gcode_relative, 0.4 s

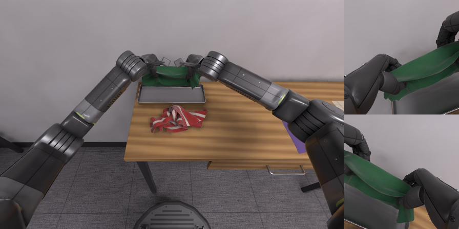R 646 -67 950, 29 21 -93, 95 2 30, 14, tips 15 33 124, 21 62 125, 5 62 125, -12 64 121, -28 58 109. L 649 68 951, 30 -21 -93, -95 0 -30, 14, tips 16 -38 122, 21 -69 124, 4 -66 125, -12 -71 121, -28 -104 102. Base. Head 0 50. Camera 89 0 1378, 61 0 -79, 0 -100 0

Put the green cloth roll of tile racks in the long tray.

T1 G91 G1 X0.0 Y0.3 Z0.0 A0.0 B0.0 C0.0 S0.0
T2 G91 G1 X0.0 Y0.3 Z-0.1 A0.0 B0.0 C0.0 S0.5
M100 (base) 1.4 5.2 0.0
